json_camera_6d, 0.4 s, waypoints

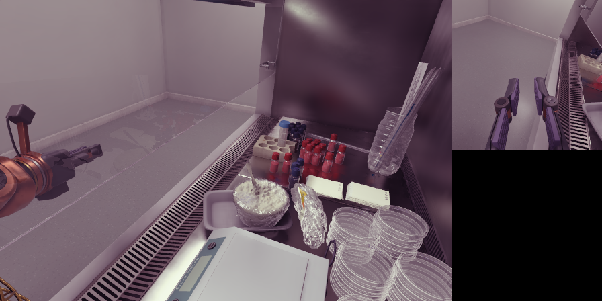R -280 4 530, 15 -24 96, 97 -15 -19, 21. Camera 439, 4 -89 -46
{"arm": {"position": [-0.280, 0.004, 0.530], "rotation": [-0.193, -0.958, -0.213, 0.970, -0.154, -0.187], "gripper": 0.021}}

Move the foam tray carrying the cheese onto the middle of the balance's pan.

{"arm": {"position": [-0.284, 0.094, 0.577], "rotation": [-0.193, -0.958, -0.214, 0.970, -0.153, -0.188], "gripper": 0.021}}
